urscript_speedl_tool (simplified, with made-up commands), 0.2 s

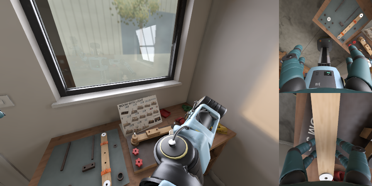R 364 666 511, -5 100 -5, -62 1 78, 43, tips 18 -28 130, 19 31 131, -19 31 131, -19 -28 131. L -344 122 104, 0 100 0, 46 0 89, 112, tips 19 66 131, 19 -66 131, -19 -66 131, -19 66 131. Base. Camera 1524, 0 44 90, 100 0 0

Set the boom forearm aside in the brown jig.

right: speedl(in_tool([0.000, -0.004, 0.006, 0.00, 0.00, 0.00]), a=5)
right: rq_move(191)
right: set_thumb([0.000, 0.000, 0.000])
right: set_index([0.000, 0.000, 0.000])
right: set_middle([0.000, 0.000, 0.000])
right: set_ring([0.000, 0.000, 0.000])
left: speedl(in_tool([0.000, 0.000, 0.000, 0.00, 0.00, 0.00]), a=5)
left: rq_move(0)
left: set_thumb([0.000, 0.000, 0.000])
left: set_index([0.000, 0.000, 0.000])
left: set_middle([0.000, 0.000, 0.000])
left: set_ring([0.000, 0.000, 0.000])
set_base([0.000, 0.000, 0.00])
